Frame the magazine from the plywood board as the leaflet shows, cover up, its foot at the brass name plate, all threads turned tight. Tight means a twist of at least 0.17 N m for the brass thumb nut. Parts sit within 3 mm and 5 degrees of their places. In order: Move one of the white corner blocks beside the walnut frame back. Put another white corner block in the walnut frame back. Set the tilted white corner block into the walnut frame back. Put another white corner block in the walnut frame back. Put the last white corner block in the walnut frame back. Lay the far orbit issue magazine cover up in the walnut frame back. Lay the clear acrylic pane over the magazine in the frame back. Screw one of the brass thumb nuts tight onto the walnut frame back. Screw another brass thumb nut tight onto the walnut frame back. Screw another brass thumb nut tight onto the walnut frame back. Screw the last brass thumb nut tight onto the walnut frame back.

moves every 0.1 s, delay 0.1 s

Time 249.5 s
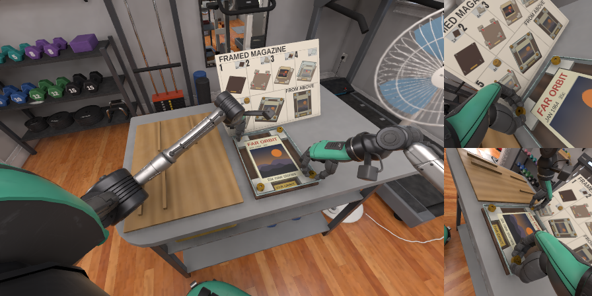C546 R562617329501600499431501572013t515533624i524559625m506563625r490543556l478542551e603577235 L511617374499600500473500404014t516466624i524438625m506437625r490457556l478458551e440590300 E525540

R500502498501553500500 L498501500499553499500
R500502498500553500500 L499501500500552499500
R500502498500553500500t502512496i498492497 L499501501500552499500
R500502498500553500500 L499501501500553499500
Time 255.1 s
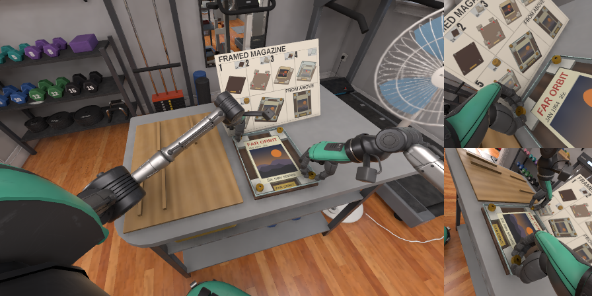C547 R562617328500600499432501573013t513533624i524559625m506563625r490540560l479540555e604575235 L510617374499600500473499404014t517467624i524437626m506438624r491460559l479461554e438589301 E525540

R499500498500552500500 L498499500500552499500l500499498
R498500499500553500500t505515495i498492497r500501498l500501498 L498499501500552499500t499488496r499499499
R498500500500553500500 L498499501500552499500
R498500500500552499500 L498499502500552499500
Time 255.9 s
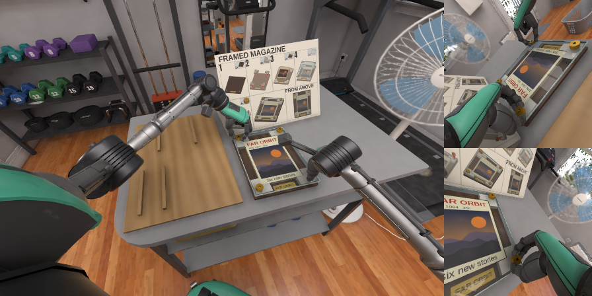C546 R561617329498600501566500575013t515533624i525560625m505563625r490542556l478541551e592587236 L510618374500600500402500518014t516467624i524438625m507438625r490458556l478459551e438576312 E525540

R498499499499533499500 L499499502499533500500
R499499499499519499500 L498499501500519500500
hold
hold
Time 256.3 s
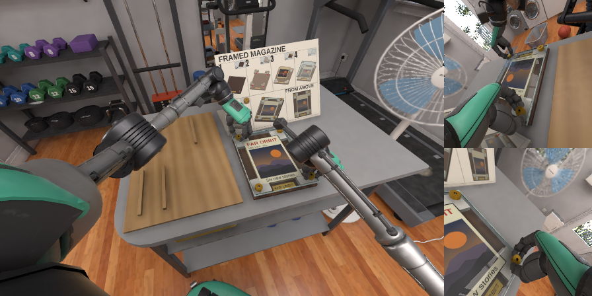C546 R561617329499600501590500543013t516533624i525560625m505562625r490543556l478541551e580589245 L510617374500600500416500555014t516467624i524438625m507438625r490457556l478458551e453566318 E525540

hold
Rt500507498i499495499m500496499 L499499501t500494498i499505498m500504498
Rt499500500i500499500m500499500 Lt501500500i500501500m500501500
R500500500500499500500t500499500i500501500m500501500 Lt500501500i500499500m500499500
R500500500500498500500t500499500i500501500m500502500 L499499500500498501500t499502500i500499500m500499500
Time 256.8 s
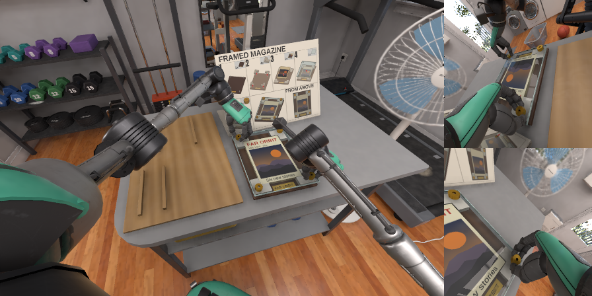C546 R561617329500600500590500543015t516532624i525561626m505563625r490543556l478541551e580589245 L510617374500600500416500555015t516467624i525437626m507437625r490457556l478458551e453566318 E525540

R500500499500491500500t500499500i500502500e510498495 L499499500499491500500t499502500i500498500m500498500
R500500499500481500500t500498500i500503500m500503500 L499500499499481500500t500503500i500498500m500498500
R500500499500466500500t500494500i499507500m500505500r500498504l500500502 L498500499500467500500t500505500i499495499m500495499r500500503l501502502
R500500499500455500500t500493500l500499503 L499500498500455500500m500496499r500501504l501502503
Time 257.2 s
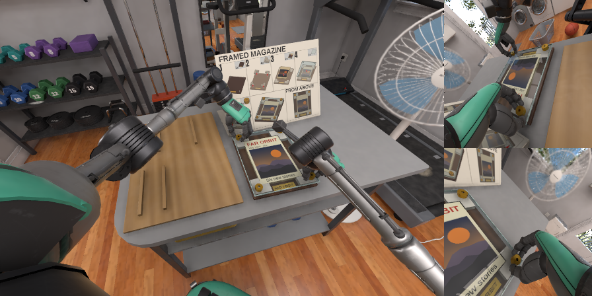C546 R561617329500600500584500555019t516530624i525563625m505565625r490543556l478541551e583589243 L510617374500600499410500544021t515470624i525434626m507434625r490457556l478458551e449569317 E525540

R501500498500449501500t499493500i499505500m501502500r500498507l501498506e538489472 L500499498500449500500t500504501i499498500m500498501r500502507l500502506
R501500498500448501500i499503500r500500504 L501499497500448500500l500501505
R502500499500448501500t499499500r500500504l500500503 L501499498500448499500r500500503
R501500500500447501500t500502500l500500502 L501500498500448499500r500500502l501500502
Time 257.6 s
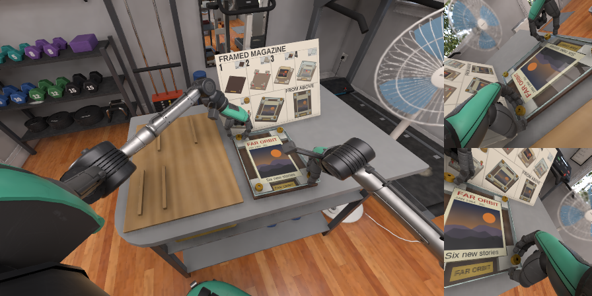C546 R561617328500600499531500595032t515523624i523570625m506569625r490541562l479539557e597585233 L510617374498600500403498477030t515475624i524431625m507430626r490459563l478461557e433578309 E525540

R501500500500447501500r500500502 L501500499500448499500r500500502
R502500500500448501500i501500500 L502500499500448500500l500500501
R502500501500448501500i501499500r500499501l500500501 L502500500500448500500r500500501l500500501
R502500501500448502500r500499501 L502501500500447501500
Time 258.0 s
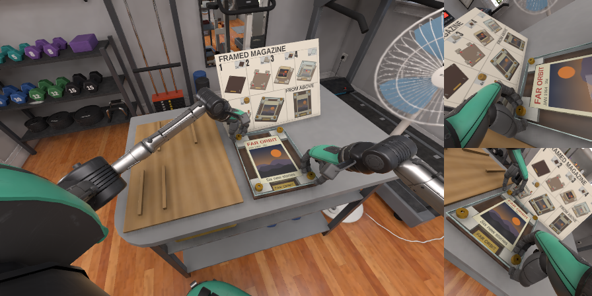C546 R562617328501600499458501591030t515524624i523570625m506569625r490541565l478539558e605577230 L510617374500600500443500418030t515475625i523431626m507431626r490459565l479461559e430584303 E525540

R501500501500448502500i500499500 L501501500500447501500
R500499501500447501500i500499500 L501500500499447501500
R499499501500447501500 L501500500499447501500
R499499501500449501500 L502500500499449501500
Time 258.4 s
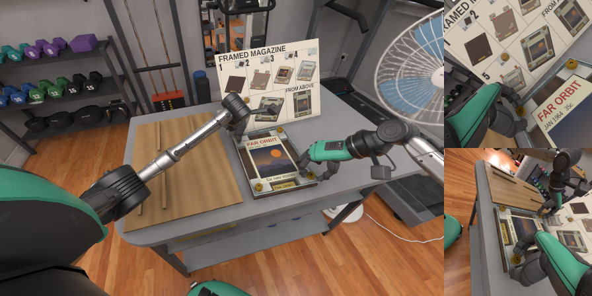C547 R562617328500600500408500539030t515525624i524569625m506569625r490540566l478539559e602573241 L510617374501600500514500401030t515475625i523431626m507431626r490459566l479461560e444589302 E525540

R499499501500457500500 L502501500499457502500
R499499501500467500500 L501500500499467502500
R500499500499482499500 L500500499500481502500
R500499500499493499500 L500500498500493501500
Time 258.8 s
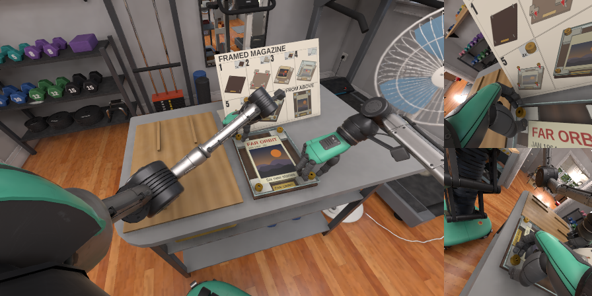C547 R562617329499600500402499479029t515525624i524569625m506569625r490540566l478539559e592567255 L511617374500600500568500427030t515475625i523431626m507431626r490459566l479461560e462587303 E525540

hold
R500500500500500500500
R500500500
Rt500502500i500498500m500497500 Lt500496500i500503500m500504500
R499500499t500504500i500495500m500495500 Lt500494500i500505500m500506500
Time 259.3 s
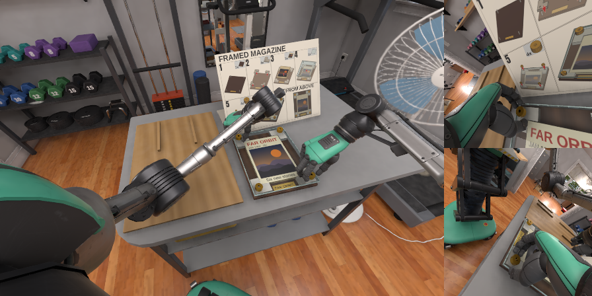C547 R562617329500600500404499473029t515525624i524569625m506569625r490540566l478539559e591566257 L511617374500600500572500431030t515475625i523431626m507431626r490459566l479461560e464586303 E525540

R498500498t500504500m500495500 L500499500500499500500t500494500i500506500m500506500
Rt500504500i500495500m500495500 Lt500495500i500506500m500506500
R500500499500499500500t500504500i500495500m500495500 Lt500497499i500502499m499502499
Rt500501500m500497500 Lt500491497i499504498m499505497r500500499l500500499
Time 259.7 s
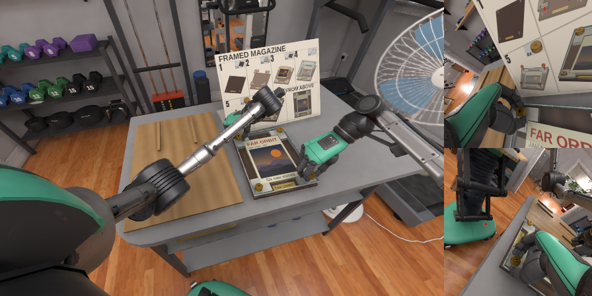C547 R561617328500600500404500473020t515529624i524564625m506563625r490540566l478539559e591567257 L511617374500600500573500432018t515469625i524437626m507437626r490459566l479461560e464586303 E525540

R500499500500502500500t500503499i499499499m500499499 L500500500500502500500t501485495i499507498m499507497r500500497l501500497
R500499500500510500500t501509498i499498499m500496498r500500498l501500498 L499500499500510500500t501483494i499508498m500507497
R500500499500520500500t501511497i499497499m500495498r500500497 L499499499500520500500t501484495r500500497l501499497e477505500
R500500499500534500500r500500497l501500497e523512470 L499499499500534500500m500507497r500500497l501500497
